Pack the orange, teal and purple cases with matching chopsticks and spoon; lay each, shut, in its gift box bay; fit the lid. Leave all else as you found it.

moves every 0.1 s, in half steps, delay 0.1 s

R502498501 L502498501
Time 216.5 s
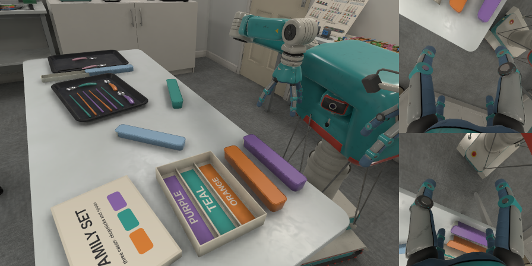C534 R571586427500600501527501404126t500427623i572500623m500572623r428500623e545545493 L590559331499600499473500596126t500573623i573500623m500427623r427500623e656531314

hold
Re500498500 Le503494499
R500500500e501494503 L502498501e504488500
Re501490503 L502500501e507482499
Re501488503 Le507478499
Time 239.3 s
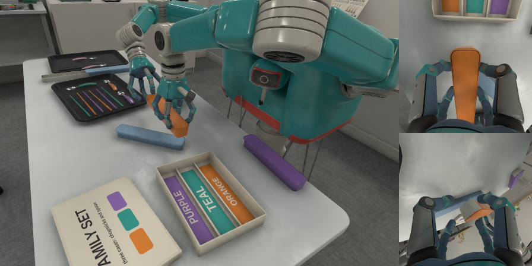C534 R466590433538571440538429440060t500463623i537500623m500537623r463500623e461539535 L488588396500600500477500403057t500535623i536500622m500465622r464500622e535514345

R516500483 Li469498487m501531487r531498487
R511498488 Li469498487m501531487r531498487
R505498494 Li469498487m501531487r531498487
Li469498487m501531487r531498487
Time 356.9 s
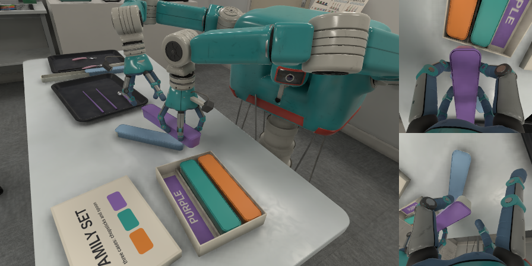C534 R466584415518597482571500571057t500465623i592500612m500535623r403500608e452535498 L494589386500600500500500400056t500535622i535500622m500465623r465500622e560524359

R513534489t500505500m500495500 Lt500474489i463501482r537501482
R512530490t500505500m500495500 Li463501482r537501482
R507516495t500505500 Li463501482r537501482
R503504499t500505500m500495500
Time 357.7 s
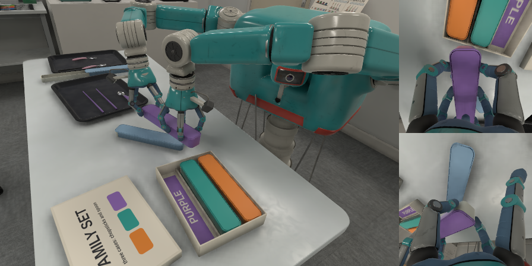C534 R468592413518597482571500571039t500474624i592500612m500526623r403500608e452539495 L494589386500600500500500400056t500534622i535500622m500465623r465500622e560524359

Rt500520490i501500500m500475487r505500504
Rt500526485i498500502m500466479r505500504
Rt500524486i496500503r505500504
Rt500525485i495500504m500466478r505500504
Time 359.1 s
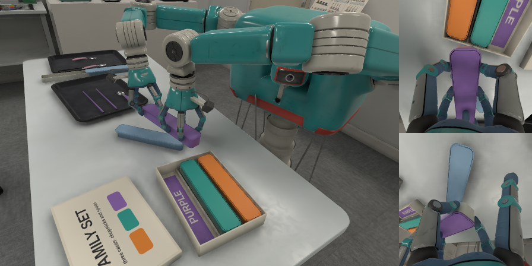C534 R468592413518597482571500571032t500478622i585500618m500524622r420500620e452539495 L494589385500600500500500400056t500535622i535500622m500465623r465500622e560524359

R500498504 L504496497
R497498505 L506498497
R494498508 L508498493
R486496518 L516496486
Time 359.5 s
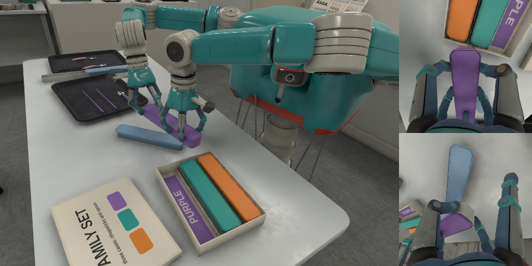C534 R467592414519597482570500571032t500478622i585500618m500524622r421500620e452539496 L495589385500600500500500400056t500534622i535500622m500465623r465500622e561524358

R476496528 L526496475
R468496535 L535496468
R464498538 L537498463
R463498540e506488537 L538498461
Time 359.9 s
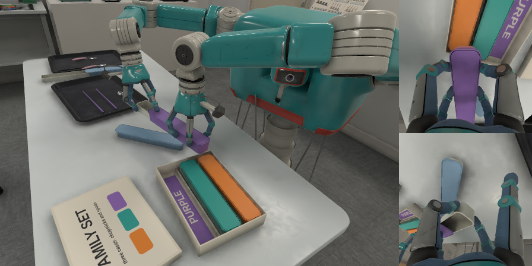C534 R461592419519596481571500571032t500478622i585500618m500524622r421500620e452539501 L501589379500600500500500400056t500534622i535500622m500465623r465500622e565522352

R466496539 L539496464
R469496533 L535496468
R473498529 L527496474
R483498520 L518498482
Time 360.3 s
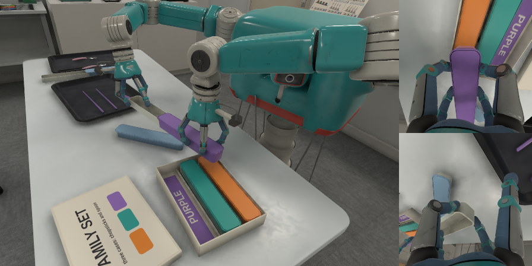C534 R454592427519597482571500571032t500478622i585500618m500524622r423500621e454537508 L508589371500600500500500400056t500534622i535500622m500465623r465500622e573520343

R493496510
L503498499
L502496501
hold
Rt500524486m500465477r502500500
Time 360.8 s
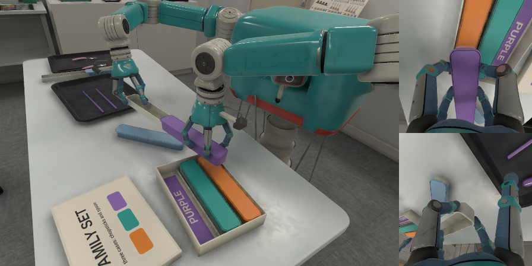C534 R452592429519597482571500571032t500478622i585500618m500524622r423500621e454537510 L510589370500600500500500400056t500534622i535500622m500465623r465500622e575520341

Rt500521489m500469481
Rt500514494i498500501m500477489r501500500
Rt500493504i494500503m500498502r501500500
Rt500468506i491500504m500531506r502500501
Rt500454501i491500504m500540504
Rt500463498m500542498
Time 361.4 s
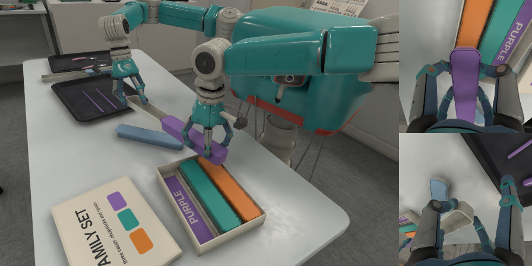C534 R452592429518597482571500571047t500468626i579500621m500528626r426500622e454537510 L510589370500600500500500400056t500534622i535500622m500465623r465500622e575520341

Rt500479496m500527495
Rt500491497i498500501
Rt500495498
R501494503t500503499i495500500m500498499r506500501
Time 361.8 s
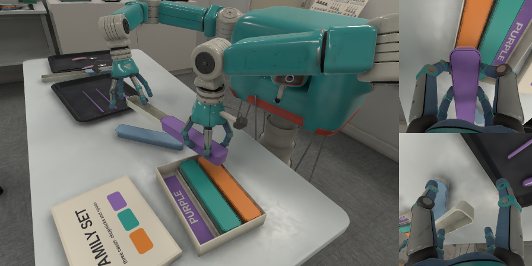C534 R452592429518597482571500571126t500429624i574500623m500570624r427500623e454537510 L510589370500600500500500400056t500534622i535500622m500465623r465500622e575520341

R496474507t500512500i488500500m500489499r513500501
R493454510t500512500i489500500r513500500
R492446511t500510499i490500499m500490499r511500499
R493448510t500506499i490500499m500489499r510500499
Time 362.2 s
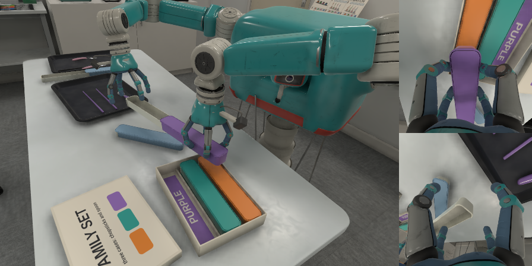C534 R451587430518597482570500571111t500438624i563500624m500562624r438500624e454535511 L510589370500600500500500400056t500534622i535500622m500465623r465500622e575520341

R495456506t500505500i489500500m500488500r512500500
R494470508502504501500t500505500i488500500m500488500r513500500
R475490518506512501500t500506500i488500500m500488500r513500500
R453508534509524500500t500507500i488500500m500488500r512500500e503494511
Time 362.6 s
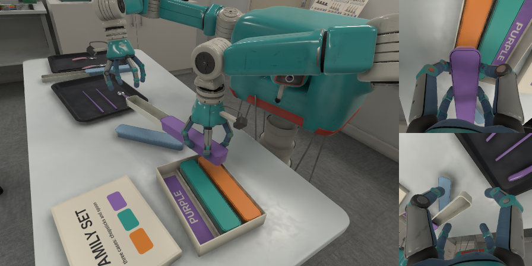C534 R449578431518597482571500570091t500445623i551500623m500549623r452500623e455532512 L510589370500600500500500400056t500534622i535500622m500465623r465500622e575520341

R433522551512534502500t500508500i488500500m500488500r512500500e506496519
R418530561514540503500t500509500i488500500m500488500r512500500e505498516
R409534565516546504500t500509500i488500500m500488500r512500500
R405534565515548506500t500512500i488500500m500488500r512500500
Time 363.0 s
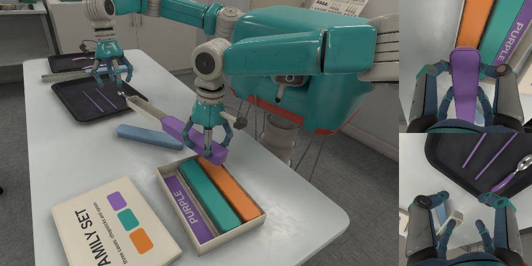C534 R435583441513598487586495551068t500455623i537500623m500536623r466500623e456531515 L510589370500600500500500400056t500534622i535500622m500465623r465500622e575520341

R406536568514548507500t500512500i488500500m500488500r512500500
R408536567514548507500t500512500i488500500m500488500r510500500
R417532560511542508500t500512500i494500500m500495500r505500500
R431526550510536507500t500512500i494500500m500495500r504500500
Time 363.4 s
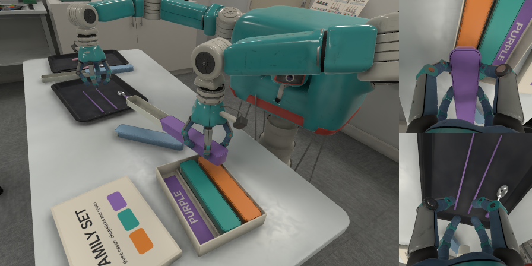C534 R413592456506600495599495515040t500469623i523500623m500522623r479500623e455534515 L510589370500600500500500400056t500534622i535500622m500465623r465500622e575520341

R451516537508526506500t500503499i494500498m500494498r505500498
R469510524504516505500t500510495i481500491m500481491r518500491
R484504514501508503500t500503499i497500499m500497499r502500499
R495500506501504503500t500510497i490500495m500490495r510500495
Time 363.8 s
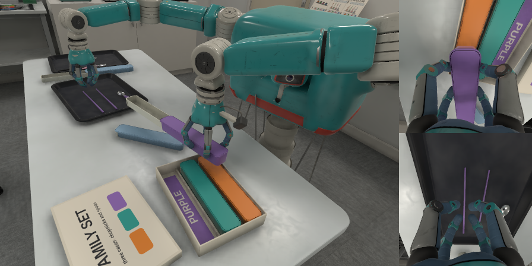C534 R401596464501600500600499494021t500479622i513500621m500513621r487500621e454537513 L510589370500600500500500400056t500534622i535500622m500465623r465500622e575520341

Rt500514494i485500491m500485491r515500491
Rt500498502i506500503m500507503r494500503
R500496500t500494504i511500505m500510505r489500505 Lt500474490i462501482r537501482
hold
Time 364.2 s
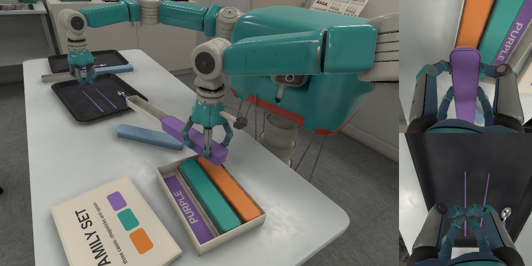C534 R400597465500600500600500493005t500490619i507500618m500508619r493500618e454537513 L510589370500600500500500400056t500534622i535500622m500465623r465500622e575520341

hold
R506518497
R509540491
R509546491e497514494 Li463501482r537501482
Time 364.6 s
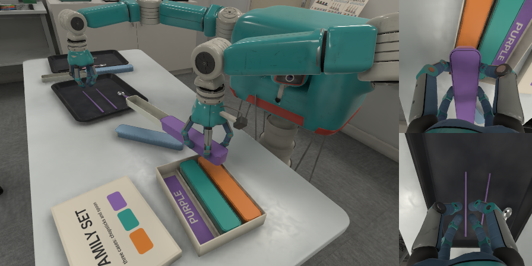C534 R400598464500600500600500493020t500483623i517500623m500516623r483500623e454538512 L510589370500600500500500400056t500534622i535500622m500465623r465500622e575520341

R507542495e498508495
R504532497e498510495
R502524501e499514497 Li463501482r537501482
Li463501482r537501482
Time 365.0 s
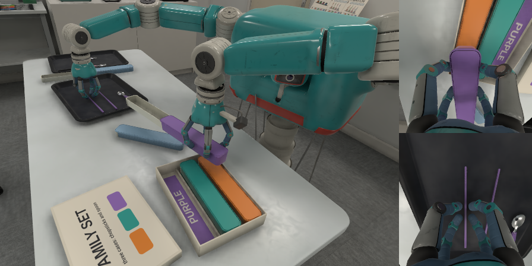C534 R402608463500600500600500493021t500483623i517500623m500517623r483500623e454541511 L510589370500600500500500400056t500534622i535500622m500465623r465500622e575520341

R501502503 Li463501482r537501482
Li463501482r537501482
Rm500502501 Li463501482r537501482
Rt500504500i497500500m500497500r503500500 Li463501482r537501482
Ri496500500m500496500r504500500 Li463501482r537501482
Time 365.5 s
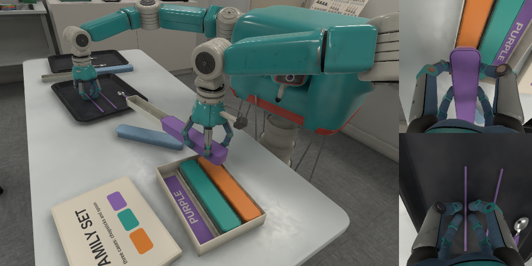C534 R402609463500600500600500493020t500483623i517500623m500516623r483500623e454541511 L510589370500600500500500400056t500534622i535500622m500465623r465500622e575520341

Rt500504500 Li463501482r537501482
Rt500504500i496500500m500496500r504500500 Li463501482r537501482
Rt500504500i496500500m500496500r504500500 Li463501482r537501482
Rt500504500r504500500 Li463501482r537501482
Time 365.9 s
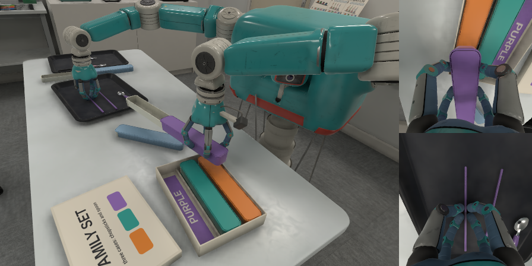C534 R401609463500600500600500493010t500488623i513500623m500512623r487500623e454541511 L510589370500600500500500400056t500534622i535500622m500465623r465500622e575520341

Rt500504500i496500500m500496500r504500500 Li463501482r537501482
Rt500501500i496500500m500500501r504500500 Li463501482r537501482
Rt500499500i496500500m500501500r503500500 Li463501482r537501482
Rt500503498i496500498m500496498r504500498 Li463501482r537501482
R501502503t500507497i493500496m500491496r508500496 Li463501482r537501482
R501492503i493500495r508500495 Li463501482r537501482
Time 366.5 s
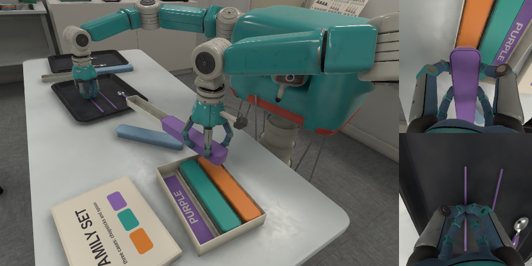C534 R401609463500600500600500493004t500491623i508500623m500509623r491500623e454541511 L510589370500600500500500400056t500534622i535500622m500465623r465500622e575520341

R502480501t500505498 Li463501482r537501482
R502474501i493500496m500492496 Li463501482r537501482
R502476501t500505497i492500496m500491495r509500495 Li463501482r537501482
R502484501t500506496i490500495m500490494r511500494 Li463501482r537501482
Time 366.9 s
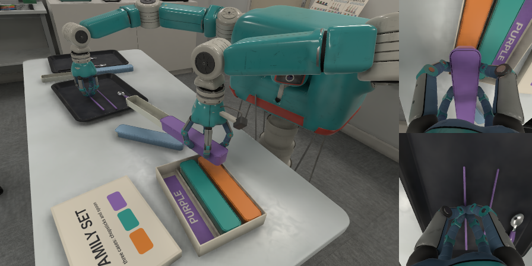C534 R402606463500600500600500493001t500493622i508500622m500508623r492500623e454540512 L510589370500600500500500400056t500534622i535500622m500465623r465500622e575520341

Rt500507496i489500494m500488493r512500493 Li463501482r537501482
Rt500508495i488500493m500487492r513500492 Li463501482r537501482
Rt500509495i487500492m500486491r514500491 Li463501482r537501482
R500492500t500510494i486500491m500485490r515500490 Li463501482r537501482
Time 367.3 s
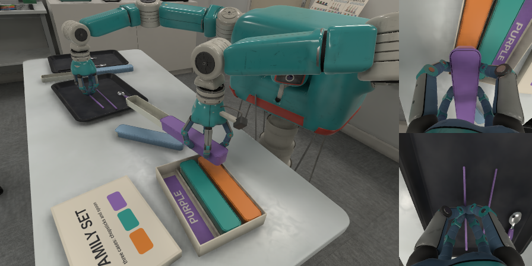C534 R402605463500600500600500493001t500493622i508500622m500508623r492500622e454540512 L510589370500600500500500400056t500534622i535500622m500465623r465500622e575520341

R500470500i484500490m500483489r517500489 Li463501482r537501482
R502444501t500511493i483500489m500482488r518500488 Li463501482m501537482r537501482
R503422504t500512492i482500488m500481487r519500487 Li463501482m501537482r537501482
R507412499t500513492i481500487m500480486r520500486 Li463501482m501537482r537501482
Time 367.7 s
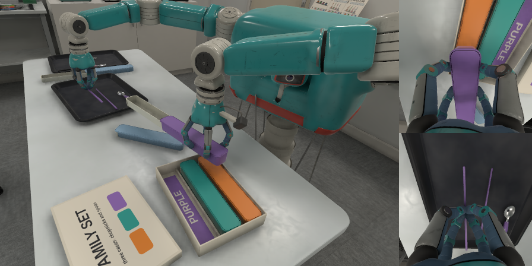C534 R401597463500600500600500493001t500493622i507500622m500508623r492500623e454537512 L510589370500600500500500400056t500534622i535500622m500465623r465500622e575520341

R525414482502500501500 Li463501482m501537482r537501482
R550422465504498502500 Li463501482m501537482r537501482
R578444446504496505500e505472503 Li463501482m501537482r537501482
R600470430506496505500e503478495 Li462501482m501537482r537501482
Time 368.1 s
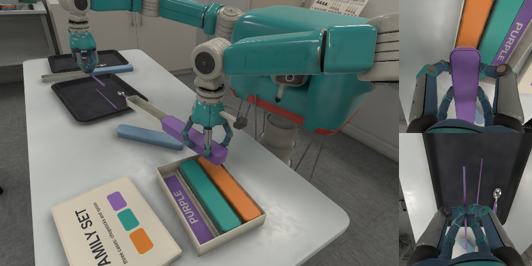C534 R409579457498600502600502494001t500493622i507500622m500508623r492500623e455531513 L510589370500600500500500400056t500534622i535500622m500465623r465500622e575520341

R610482424508496506500e496488478 Li462501482m501537482r537501482
R611482423509496505500e494490465 Li463501482m501537482r537501482
R611482423506496505500 Li463501482m501537482r537501482
R610482424506494505500 Li463501482m501537482r537501482
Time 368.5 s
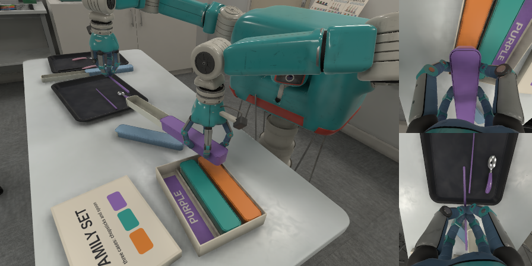C534 R433575441492599508600508497001t500493622i507500622m500508623r492500623e455527509 L510589370500600500500500400056t500534622i535500622m500465623r465500622e575520341

R601486429507496504500 Li462501482m501537482r537501482
R589494438507496504500 Li462501482m501537482r537501482
R556514462 Li463501482m501537482r537501482
R524528485 Li463501482m501537482r537501482
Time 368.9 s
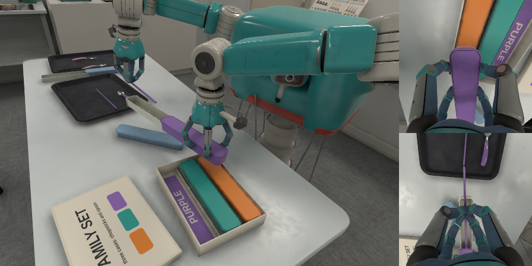C534 R454574427488599512599512502001t500493622i507500622m500508623r492500623e453526494 L510589370500600500500500400056t500534622i535500622m500465623r465500622e575520341

R508522497500500500500 Li463501482m501537482r537501482
R504510500 Li462501482m501537482r537501482
Li462501482m501537482r537501482
Li463501482m501537482r537501482
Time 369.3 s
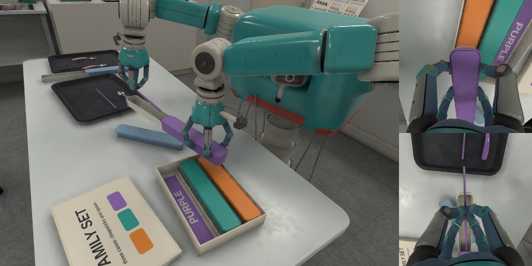C534 R455579426487598512599512502001t500493622i507500622m500508623r492500623e453529491 L510589370500600500500500400056t500534622i535500622m500465623r465500622e575520341

Li463501482m501537482r537501482
Li462501482m501537482r537501482
R502498501 Li462501482m501537482r537501482
R506512501496502498500 Li462501482m501537482r537501482
R512528499494504495500 Li463501482m501537482r537501482
R515534497492502494500 Li463501481m501537482r537501481
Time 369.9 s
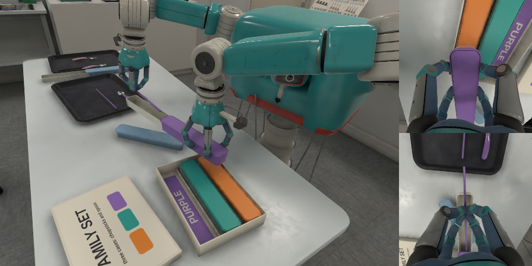C534 R456580426488599511599512501001t500493622i507500622m500508623r492500623e453529492 L510589370500600500500500400056t500534622i535500622m500465623r465500622e575520341

R518530491494502495500e499512497 Li462501481m501537482r537501481
R523516483496502498500e499504484 Li463501482m501537482r537501482
R527504478 Li463501482m501537482r537501482
R528500476502500501500 Li463501482m501537482r537501482
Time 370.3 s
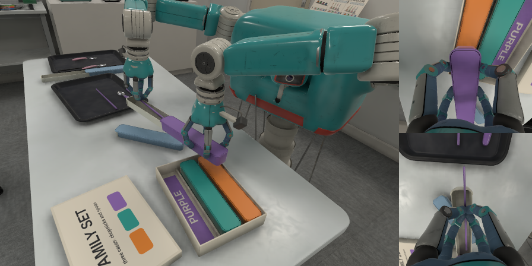C534 R460586423492599508600508499001t500493622i507500622m500508623r492500623e453532491 L510589370500600500500500400056t500534622i535500622m500465623r465500622e575520341

R526500475 Li463501482m501537482r537501482
R524498476501500503500 Li463501482m501537482r537501482
R521496482501500503500 Li463501482m501537482r537501482
R515496490 Li463501482m501537482r537501482
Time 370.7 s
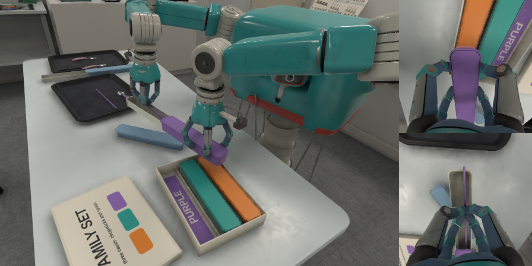C534 R465587418491599509600509499001t500493622i507500622m500508623r492500623e453533484 L510589370500600500500500400056t500534622i535500622m500465623r465500622e575520341

R506498497 Li463501482m501537482r537501482
R503498499 Li463501482m501537482r537501482
Li463501481m501537482r537501481
Li463501481m501537482r537501481
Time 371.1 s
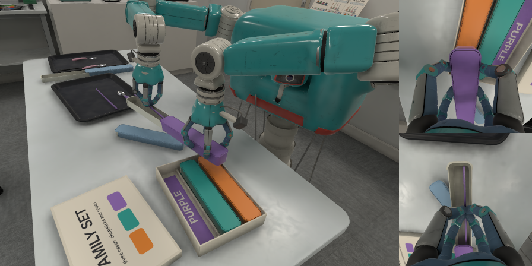C534 R467587416490599509600510499001t500493622i507500622m500508623r492500623e453533482 L510589370500600500500500400056t500534622i535500622m500465623r465500622e575520341

Li463501482m501537482r537501482
Li463501482m501537482r537501482
Rt500508494i487500491m500486490r514500490 Li463501482m501537482r537501481
Rt500498499i500500498m500499497r501500497 Li463501482m501537482r537501481
Rt500490501i509500501m500508500r492500500 Li463501482m501537482r537501482
Rt500489502i510500502m500510501r491500501 Li463501482m501537482r537501482
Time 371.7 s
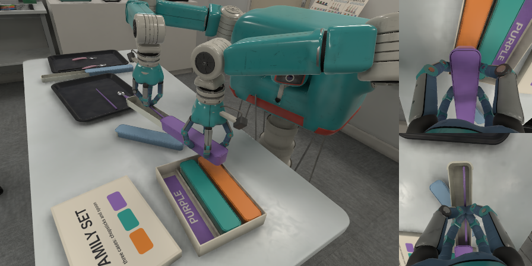C534 R467587416490599509600510499003t500492621i508500621m500508622r491500621e453533482 L510589370500600500500500400056t500534622i535500622m500465623r465500622e575520341

Rt500492502r491500502 Li463501482m501537482r537501482
Ri504500501m500505501r496500501 Li463501482m501537482r537501481
Li463501482m501537482r537501481
R502494501 Li463501482m501537482r537501481
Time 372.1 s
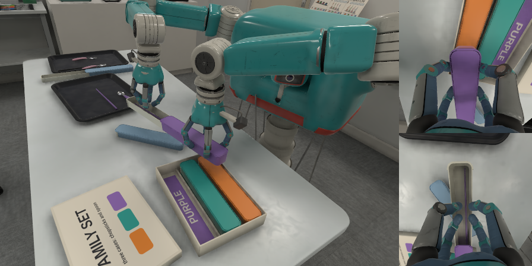C534 R467587416491599509600510499021t500483624i517500623m500517623r483500623e453533482 L510589370500600500500500400056t500534622i535500622m500465623r465500622e575520341

R502474501 Li463501482m501537482r537501482
R502454501 L502496501502500501500i463501482m501537482r537501482
R501454503 Li463501482m501537482r537501481
R498466504 L502498501i463501482m501537482r537501481
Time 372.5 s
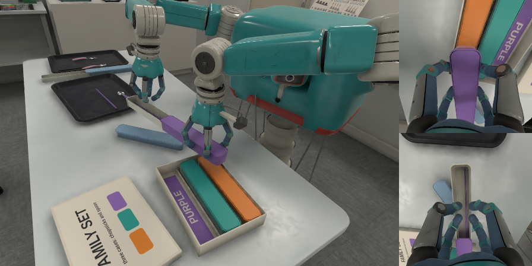C534 R467581416490599509600510499022t500482624i517500623m500518623r483500623e454531482 L510589370500600500500500400056t500534622i535500622m500465623r465500622e575520341

R489474512 Li463501482m501537482r537501481
R475480525498502499500 Li463501482m501537482r537501481
R454496548 Li463501482m501537482r537501481
R437512569497502496500 Li463501482m501537482r537501481
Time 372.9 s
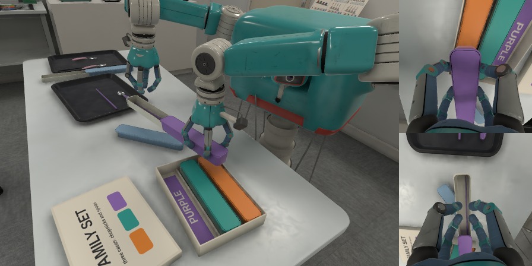C534 R463576420491599508600509498022t500482624i517500623m500518623r483500623e453528485 L510589370500600500500500400056t500534622i535500622m500465623r465500622e575520341

R423518582496504495500e504500592 Li463501482m501537482r537501481
R416518587495504497500e511496596 Li463501482m501537482r537501481
R415520589496504498500e515498587 Li463501482m501537482r537501481
R415522589497504496500 Li463501482m501537482r537501481
